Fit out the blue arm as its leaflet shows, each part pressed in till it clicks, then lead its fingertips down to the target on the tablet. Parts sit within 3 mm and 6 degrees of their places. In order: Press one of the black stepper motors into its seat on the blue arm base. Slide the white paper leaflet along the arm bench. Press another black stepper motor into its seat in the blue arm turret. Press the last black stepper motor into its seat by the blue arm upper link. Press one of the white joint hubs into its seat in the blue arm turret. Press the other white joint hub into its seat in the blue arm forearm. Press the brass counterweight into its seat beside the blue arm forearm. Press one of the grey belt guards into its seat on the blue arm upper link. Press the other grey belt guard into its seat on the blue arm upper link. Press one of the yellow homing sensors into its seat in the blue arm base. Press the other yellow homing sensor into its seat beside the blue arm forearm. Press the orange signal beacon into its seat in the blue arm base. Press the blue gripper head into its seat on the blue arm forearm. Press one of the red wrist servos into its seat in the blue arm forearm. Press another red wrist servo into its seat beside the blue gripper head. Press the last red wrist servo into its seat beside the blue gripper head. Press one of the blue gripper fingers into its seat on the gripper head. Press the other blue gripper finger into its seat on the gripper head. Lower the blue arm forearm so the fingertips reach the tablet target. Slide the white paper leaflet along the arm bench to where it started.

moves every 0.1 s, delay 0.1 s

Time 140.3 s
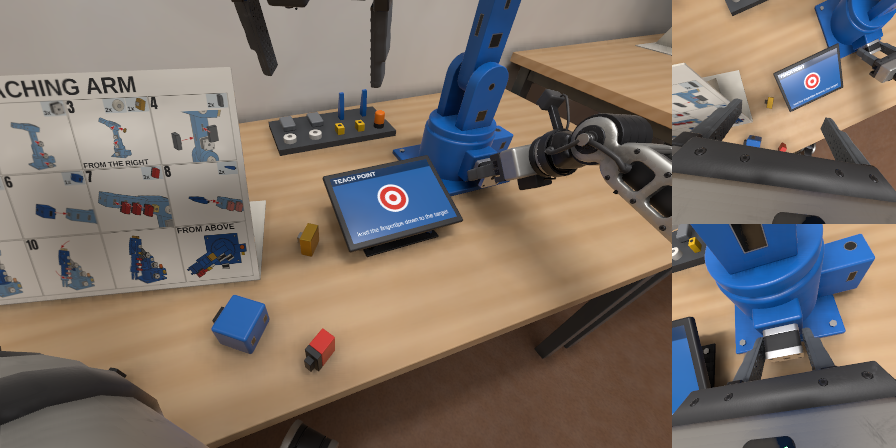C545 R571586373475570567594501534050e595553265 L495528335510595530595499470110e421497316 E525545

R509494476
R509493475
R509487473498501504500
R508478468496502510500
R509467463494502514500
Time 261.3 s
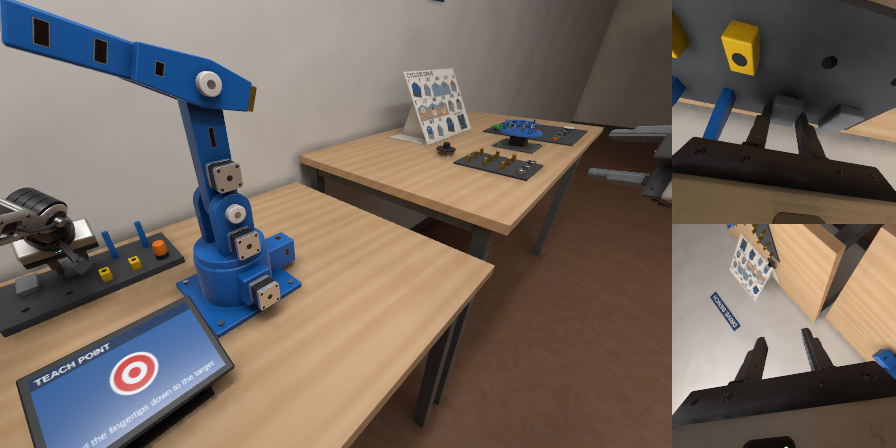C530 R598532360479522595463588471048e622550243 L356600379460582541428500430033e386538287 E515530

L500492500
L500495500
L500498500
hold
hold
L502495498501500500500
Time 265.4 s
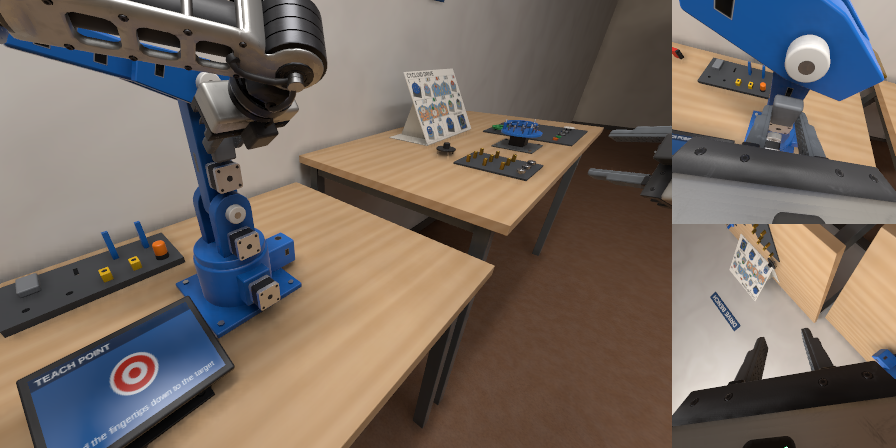C530 R598532360479522595463588471048e622550243 L456529363441557557569500572033e426487297 E515530

L500500500500500500500
L500499500
hold
hold
L499500502
L498499503
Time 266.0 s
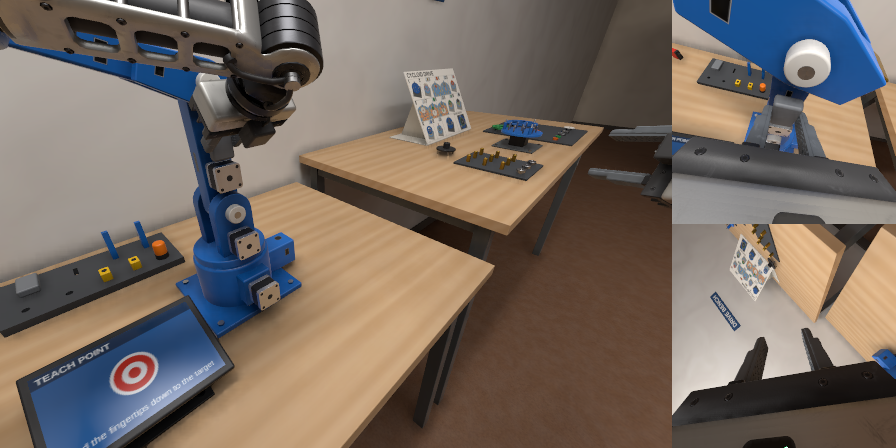C530 R598532360479522595462588471048e622550243 L455529363441557557569500572033e425488298 E515530

L496499504
L496500504
L496500504
L496500504
L497500503
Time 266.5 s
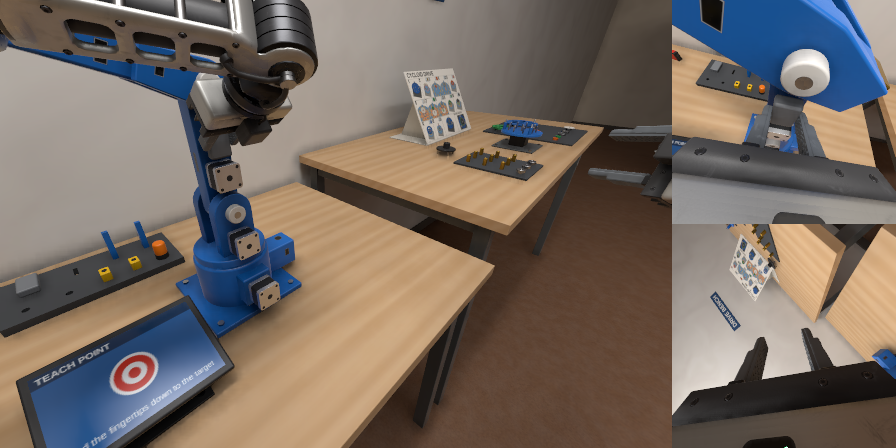C530 R598532360479522595463588471048e622550243 L454529365441557557569500572033e424489298 E515530

L497500504
L496500504
L496499504
hold
L496499504501500500500
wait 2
L497499503
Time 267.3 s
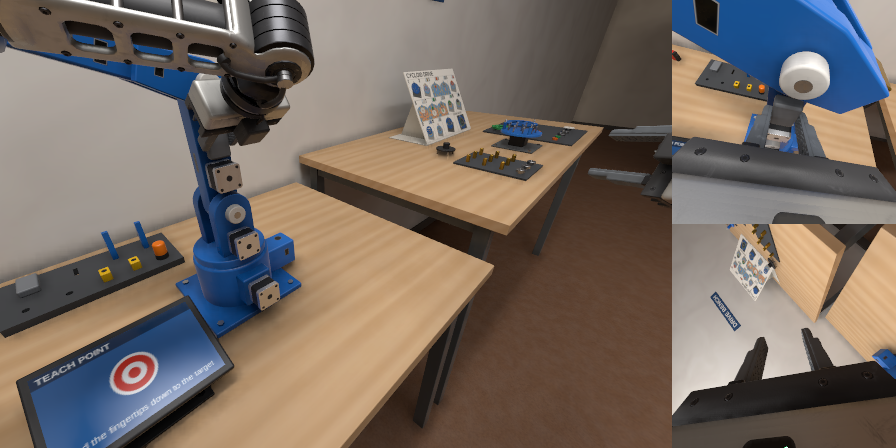C530 R598532360479522595462588471048e622550243 L453529365441558557570500572033e423489298 E515530

L499500501
L500500500500500500500
L499500501
L498500502
L497500503
L497500502
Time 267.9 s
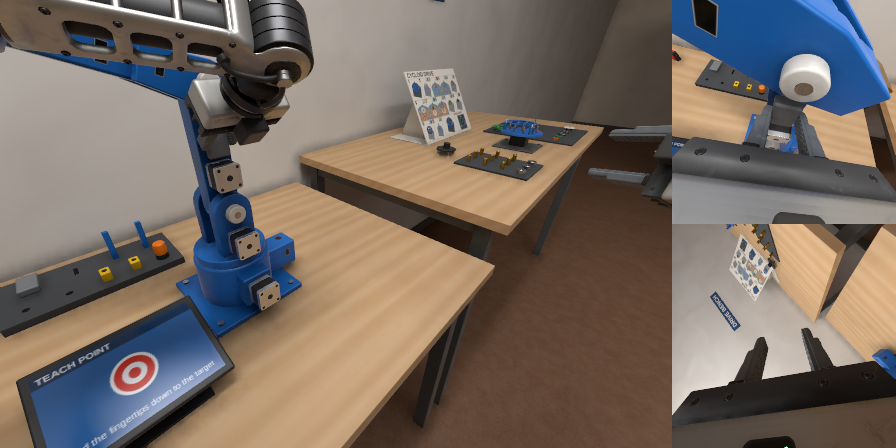C530 R598532360479522595463588471048e622550243 L453529366441558557570500572033e423489298 E515530

L499500501
hold
L499500501
hold
L498500502
L496500504
L493500507
L491500509
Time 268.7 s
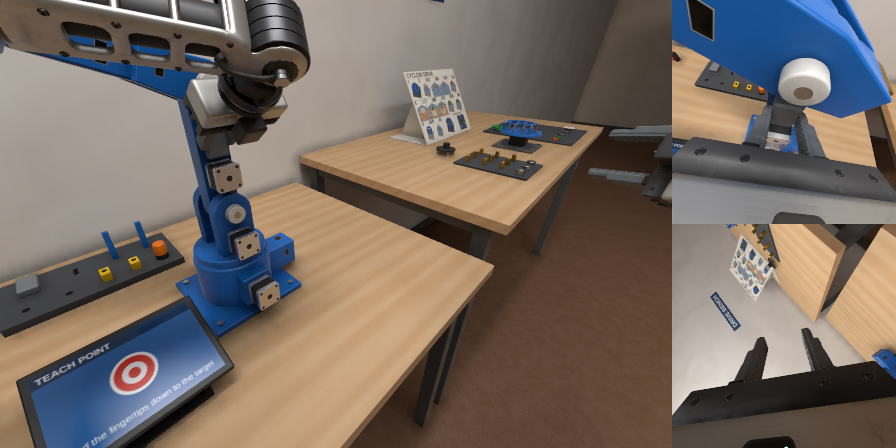C530 R598532360479522595462588471048e622550243 L452529366442558557570500571033e423490298 E515530

L490500510
L494500507
L496500504
hold
L496500504
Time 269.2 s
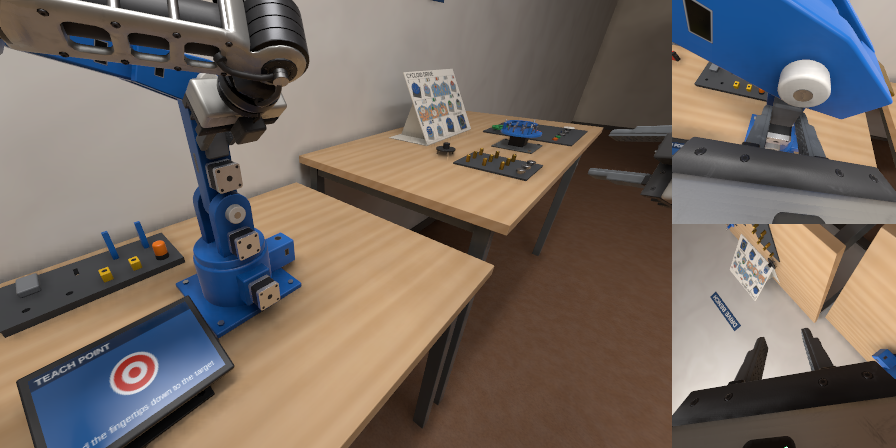C530 R598532360479522595462588471048e622550243 L452529366442558557570500571033e422490298 E515530

hold
hold
L499500501
L501500499
hold
L501500498
hold
hold
L500500500500500500500
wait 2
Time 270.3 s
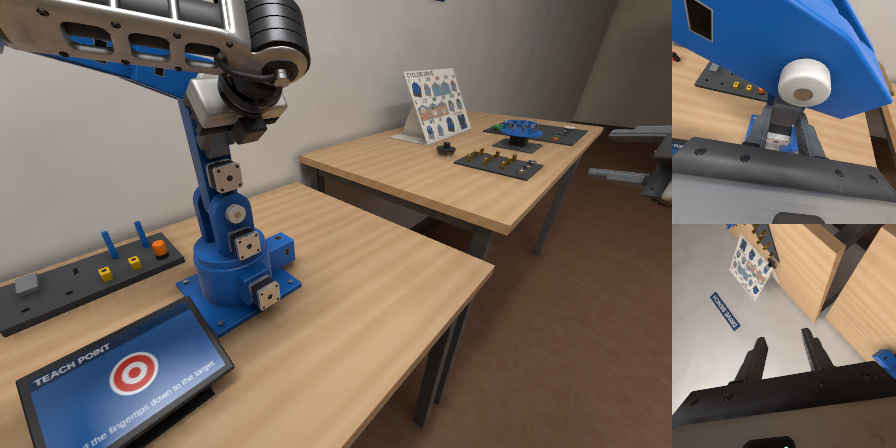C530 R598532360479522595463588471048e622550243 L452529366442558557570500571033e423490298 E515530

hold
L500500499500500500510
L500500499500500500508
hold
hold
L503499498
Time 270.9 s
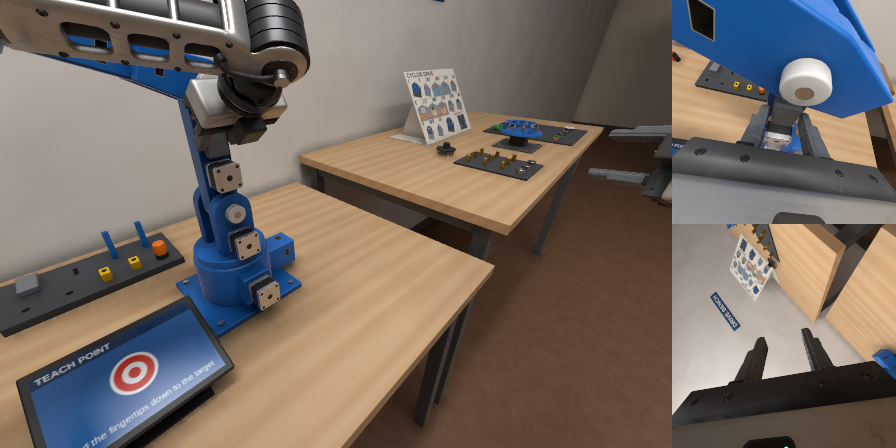C530 R598532360479522595463588471048e622550243 L452529366442558557570500571041e423490298 E515530

L509497492501500500500
L512496486502499499500
L508498482503497497500
L498503478504495494500
L485509474507491490500
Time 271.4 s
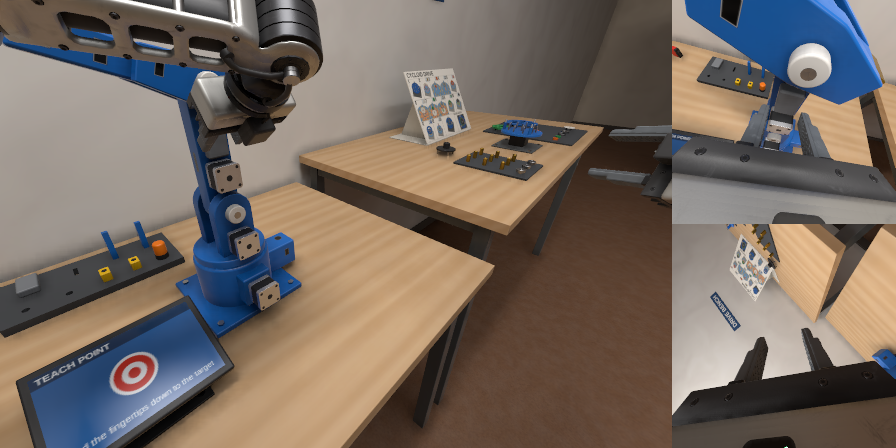C530 R598532360479522595462588471048e622550243 L456528361442558557569497573041e424488298 E515530

L473515472510487486500
L461520474513483482500
L454524477514480479503
L452525482513478478500
L452525488512477479500e456532479
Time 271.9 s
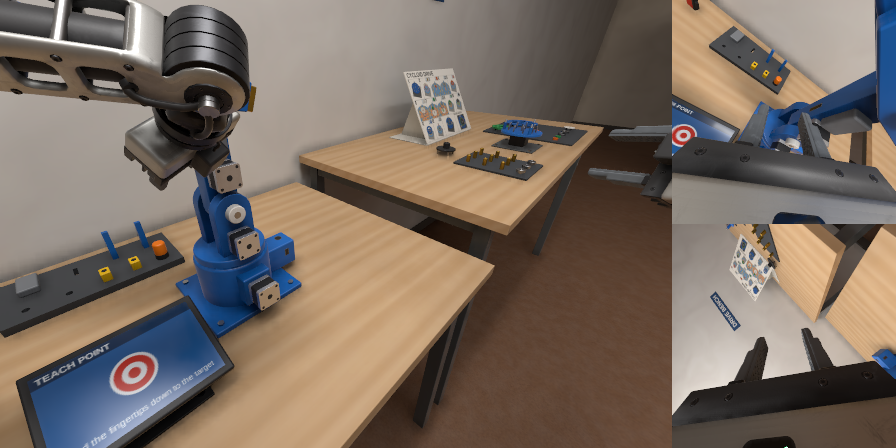C530 R598532360478522595462588471048e622550243 L440537347444562555543465583044e404495291 E515530

L453524492512476480500
L454524495512476480503
L455524498512475480500e468547478
L456523500512475480500e474549478
L456523502512475481500e481543478
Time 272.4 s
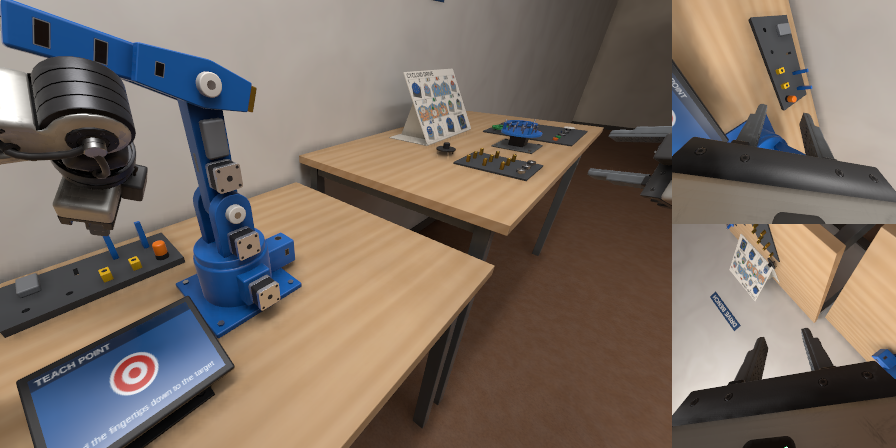C530 R598532360478522595463588471048e622550243 L416550343448572547488440579047e383516279 E515530

L456522504511474482500e485535478
L457522506511474482500
L458522507511474482503
L459522509511474482500
L459522510510473483500
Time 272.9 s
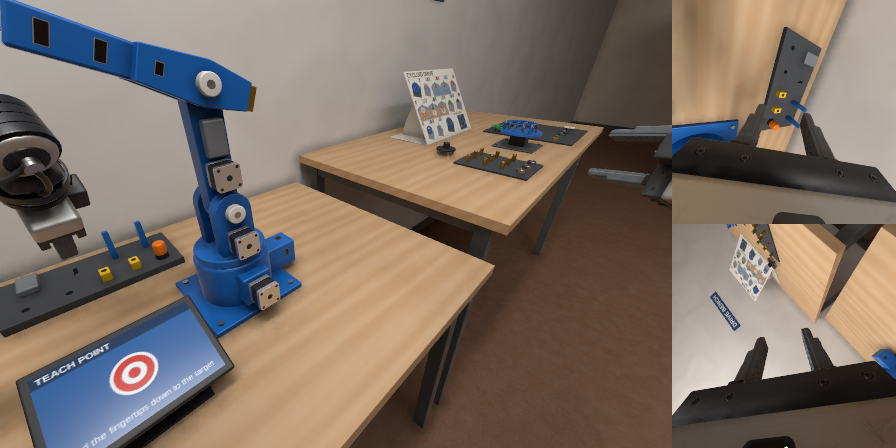C530 R598532360479522595463588471048e622550243 L392562345454580539435440546050e376535268 E515530

L459522511509473483500
L460522513509473483500
L460521514509472484500
L461522515509472484503
L462522516508472485500
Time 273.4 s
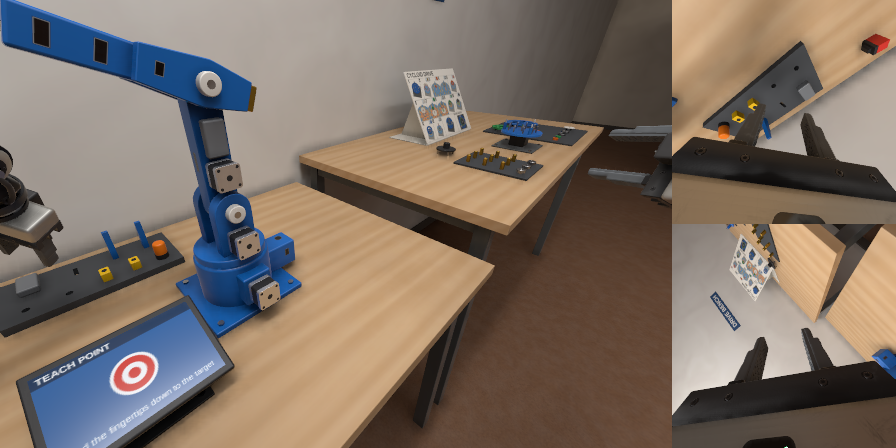C530 R598532360479522595463588471048e622550243 L370574351463587532407462495050e375539265 E515530

L462523517507472485500
L463523518506471485500
L467522518505473487500e512487529
L474519516504478490500e513495529
L482517513503484492500e514498525
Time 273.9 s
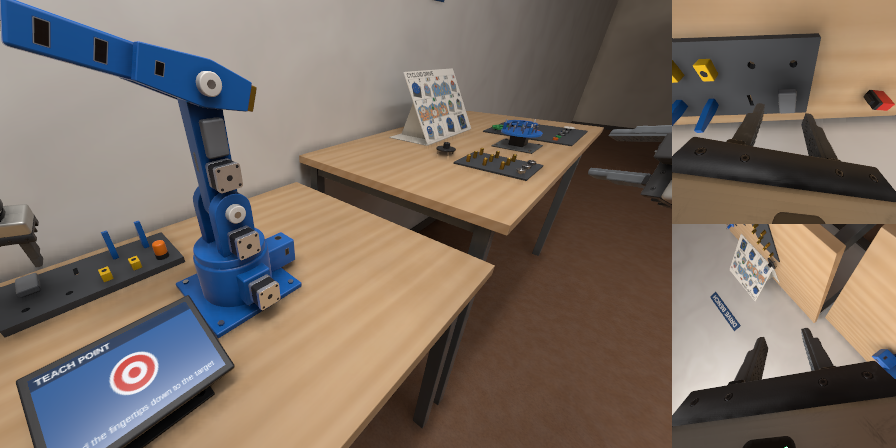C530 R598532360479522595463588471048e622550243 L350586360472593526417491445053e379531275 E515530

L489514509503489495500e510499520
L494510507502493498500e507502512
hold
hold
L500500500
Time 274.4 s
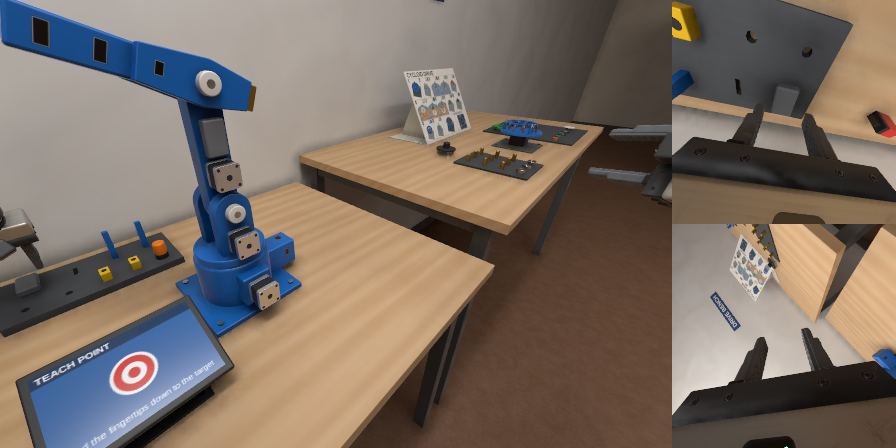C530 R598532360479522595462588471048e622550243 L344592364475594524429500429053e383532284 E515530

hold
L499502501
L499506502500500499500
L498511503
L497516504
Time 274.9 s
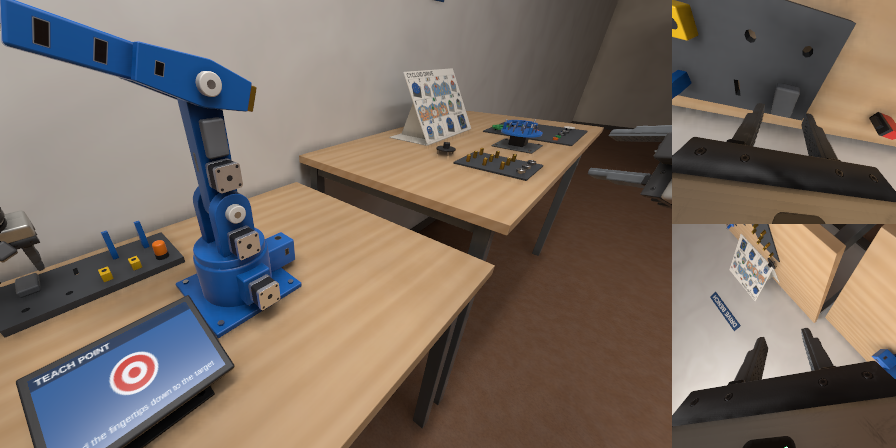C530 R598532360479522595462588471048e622550243 L343594364476594524429500429053e384532285 E515530

L497517504
L498515503
L498511502
hold
hold
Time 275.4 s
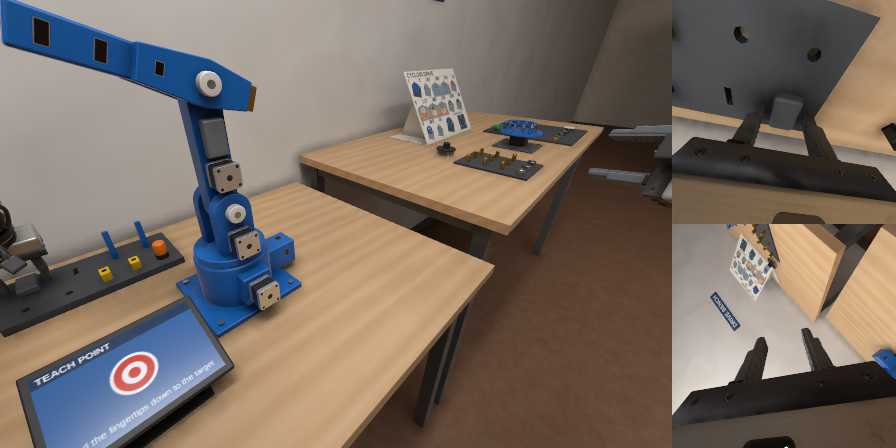C530 R598532360479522595463588471048e622550243 L342602366476594524429500430053e387535289 E515530

L500500500500500500469
hold
hold
hold
hold
L500498500
